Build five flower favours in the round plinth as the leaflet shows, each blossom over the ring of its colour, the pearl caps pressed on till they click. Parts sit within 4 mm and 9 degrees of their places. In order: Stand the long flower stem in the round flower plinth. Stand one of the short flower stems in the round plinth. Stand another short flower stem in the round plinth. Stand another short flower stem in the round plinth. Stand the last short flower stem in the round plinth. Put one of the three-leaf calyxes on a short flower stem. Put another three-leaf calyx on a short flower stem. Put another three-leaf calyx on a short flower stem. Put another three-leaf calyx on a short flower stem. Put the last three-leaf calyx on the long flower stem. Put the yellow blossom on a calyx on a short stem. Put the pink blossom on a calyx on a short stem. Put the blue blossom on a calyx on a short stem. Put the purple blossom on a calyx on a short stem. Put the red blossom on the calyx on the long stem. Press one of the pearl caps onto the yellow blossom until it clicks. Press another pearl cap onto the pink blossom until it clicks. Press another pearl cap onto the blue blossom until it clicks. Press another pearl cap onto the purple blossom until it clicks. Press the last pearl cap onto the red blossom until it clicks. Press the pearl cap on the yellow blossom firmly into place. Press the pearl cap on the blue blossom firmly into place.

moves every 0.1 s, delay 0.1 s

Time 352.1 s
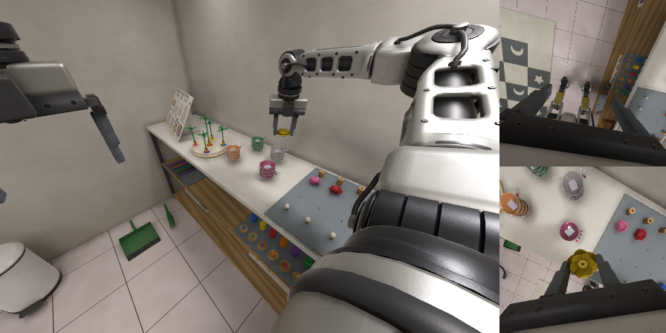C535 R530562389501599514600500490047e574505326 L437536295500600500571500570110e410493230 E455535

B506500500
B513500500
B520500500
B528500500
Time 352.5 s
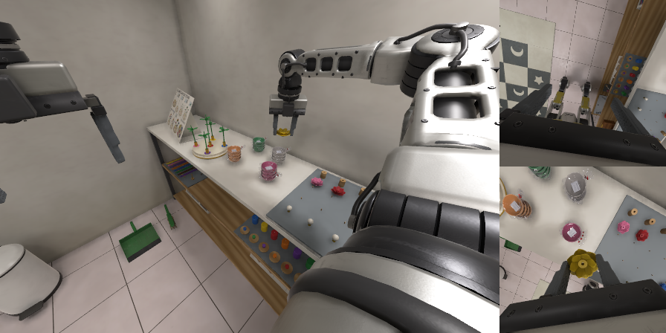C535 R529562389501599514600500490047e574505326 L437536295500600500571500570110e409493230 E455535

B535500501
B542500501
B548500500
B553500500
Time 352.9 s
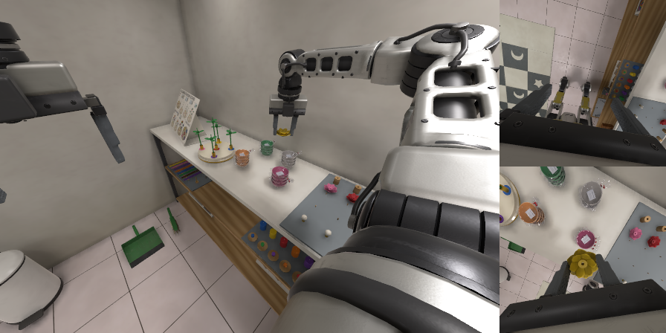C535 R530562389501599514600500490047e574505326 L437536295500600500571500570110e409493230 E455535

B558500501
B562500501
B565500500
B568500500
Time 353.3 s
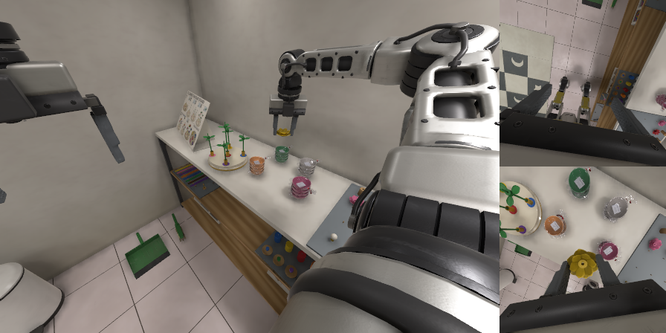C535 R530562389501599514600500490047e575505326 L437536295500600500571500570110e410493230 E455535

B569500501
B570500501
B570500501
B568500501
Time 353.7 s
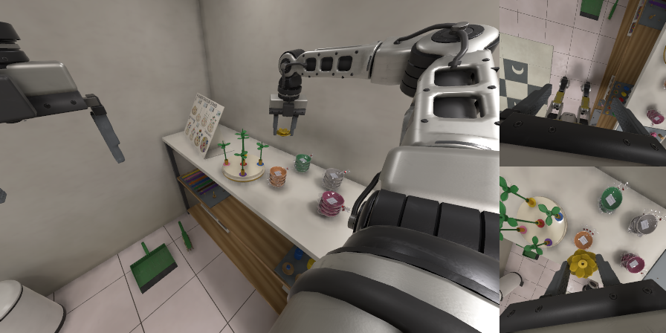C535 R530562389501599514600500490047e574505326 L437536295500600500571500570110e410493230 E455535

B566500501
B564500500
B560500500
B555500500
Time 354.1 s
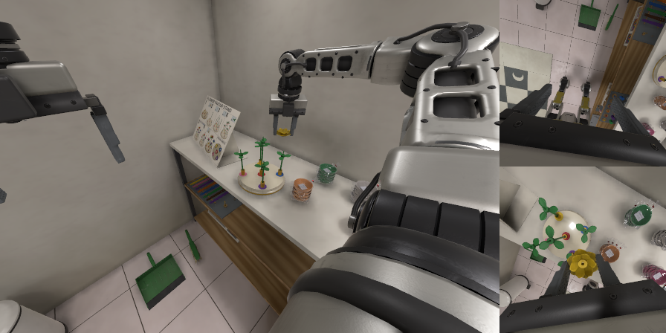C535 R530562389501599513600500490047e575505326 L437536295500600500571500570110e410493229 E455535

B550500501
B545500501
B539500500
B532500500
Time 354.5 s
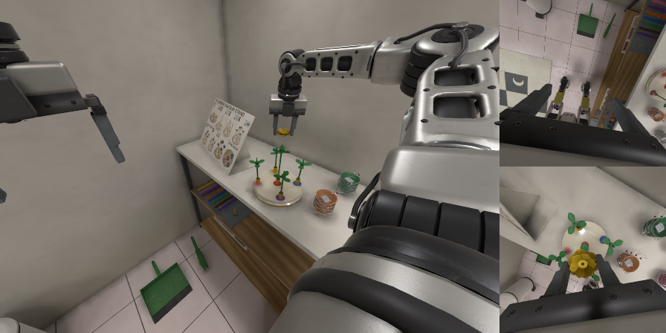C535 R530562389501599513600500490047e575505325 L437536295500600500571500570110e410493229 E455535

B525500500
B517500500
B509500500
hold
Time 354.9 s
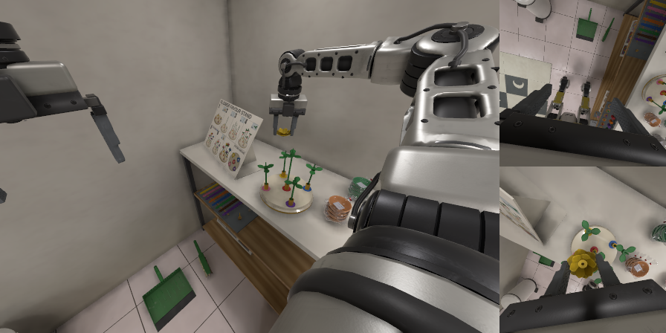C535 R530562389501599513600500490047e575505325 L437536295500600500571500570110e410493229 E455535

hold
hold
hold
hold
